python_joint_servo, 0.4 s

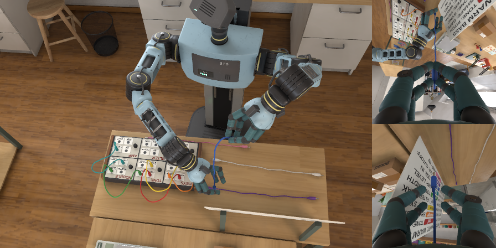R joints 106 7 -99 56 130 -57 -126, 593 112 213, 14 66 -74, -98 22 1, 27, tips 19 -22 131, 19 21 131, -19 22 131, -19 -21 131. L joints 139 24 -96 39 -50 96 67, 548 154 531, 41 -53 -74, 79 61 0, 0, tips 19 4 131, 19 -7 131, -19 -8 130, -19 10 130. Torso joints 645. Base. Camera 978 199 1383, -45 -19 -87, -26 96 -8
right.servo_j([1.848, 0.123, -1.731, 0.978, 2.274, -0.993, -2.192])
right.gripper.move(0.027)
right.move_thumb(0.019, -0.022, 0.131)
right.move_index(0.019, 0.021, 0.131)
right.move_middle(-0.019, 0.022, 0.131)
right.move_ring(-0.019, -0.021, 0.131)
left.servo_j([2.428, 0.412, -1.669, 0.674, -0.864, 1.669, 1.173])
left.gripper.move(0.000)
left.move_thumb(0.019, 0.004, 0.131)
left.move_index(0.019, -0.007, 0.131)
left.move_middle(-0.019, -0.008, 0.130)
left.move_ring(-0.019, 0.010, 0.130)
torso.move(0.645)
base.move(0.000, 0.000, 0.000)

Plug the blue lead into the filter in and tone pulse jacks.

right.servo_j([1.847, 0.107, -1.728, 0.963, 2.270, -0.989, -2.189])
right.gripper.move(0.019)
right.move_thumb(0.019, -0.020, 0.131)
right.move_index(0.019, 0.019, 0.131)
right.move_middle(-0.019, 0.020, 0.131)
right.move_ring(-0.019, -0.019, 0.131)
left.servo_j([2.428, 0.413, -1.668, 0.674, -0.864, 1.668, 1.173])
left.move_thumb(0.018, -0.005, 0.126)
left.move_index(0.019, 0.007, 0.124)
left.move_middle(-0.019, 0.003, 0.125)
left.move_ring(-0.019, 0.000, 0.126)
